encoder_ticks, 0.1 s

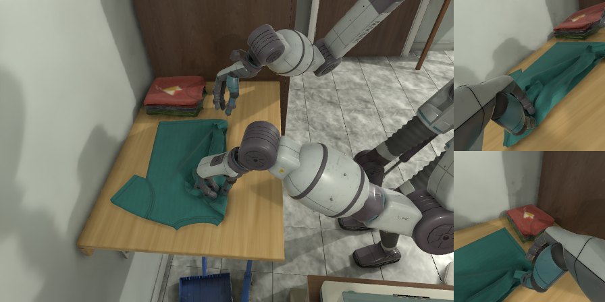R joints 47 22 -32 120 2 -108 103, 677 -116 868, 28 35 -89, 48 -86 -19, 34, tips 22 31 154, 30 85 155, 6 86 155. L joints 42 19 -13 108 24 -81 2, 719 177 806, 1 0 -100, -95 32 -1, 5, tips 21 -45 153, 30 -71 155, 6 -71 154. Torso joints 464. Base. Camera 690 684 1491, -1 -69 -72, -99 8 -7
2584,2293,1683,3412,2070,817,3222,34,22,31,154,30,85,155,6,86,155,2524,2267,1899,3276,2323,1124,2066,5,21,-45,153,30,-71,155,6,-71,154,464,0,0,2048

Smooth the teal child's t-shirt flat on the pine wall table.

2584,2293,1683,3412,2070,817,3222,34,22,31,154,30,85,155,5,86,155,2522,2266,1898,3274,2322,1127,2065,5,21,-45,153,30,-70,154,6,-71,154,464,0,0,2048
